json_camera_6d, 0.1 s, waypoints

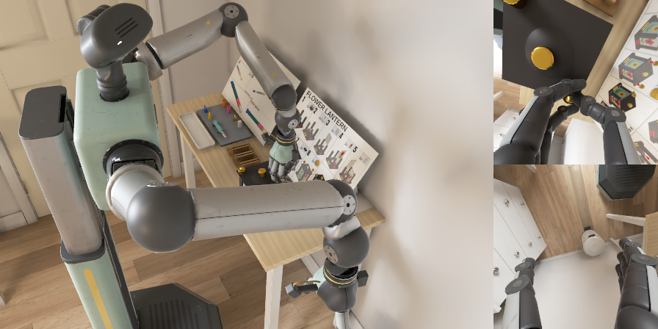R 167 306 937, 0 74 67, -24 -65 72, 126, tips 0 -75 145, 23 74 147, 0 74 147, -23 74 147. L 120 35 1536, -1 75 66, 75 -43 50, 10, tips 0 3 140, 23 6 141, 0 -24 148, -23 0 143. Base. Camera 1209, 0 -74 -67
{"right": {"position": [0.167, 0.306, 0.937], "rotation": [-0.971, 0.159, -0.177, -0.238, -0.652, 0.719], "gripper": 0.126, "thumb": [0.000, -0.075, 0.145], "index": [0.023, 0.074, 0.147], "middle": [0.000, 0.074, 0.147], "ring": [-0.023, 0.074, 0.147]}, "left": {"position": [0.120, 0.035, 1.536], "rotation": [-0.657, -0.502, 0.562, 0.753, -0.432, 0.496], "gripper": 0.010, "thumb": [0.000, 0.003, 0.140], "index": [0.023, 0.006, 0.141], "middle": [0.000, -0.024, 0.148], "ring": [-0.023, 0.000, 0.143]}, "base": [0.000, 0.000, 0.000]}

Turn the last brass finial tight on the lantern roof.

{"right": {"position": [0.166, 0.305, 0.937], "rotation": [-0.971, 0.160, -0.177, -0.238, -0.651, 0.721], "gripper": 0.126, "thumb": [0.000, -0.075, 0.145], "index": [0.023, 0.074, 0.147], "middle": [0.000, 0.074, 0.147], "ring": [-0.023, 0.074, 0.147]}, "left": {"position": [0.120, 0.036, 1.539], "rotation": [-0.384, -0.617, 0.687, 0.923, -0.249, 0.293], "gripper": 0.000, "thumb": [0.000, -0.010, 0.132], "index": [0.023, 0.006, 0.141], "middle": [0.000, -0.004, 0.141], "ring": [-0.023, 0.003, 0.141]}, "base": [0.000, -0.001, 0.000]}
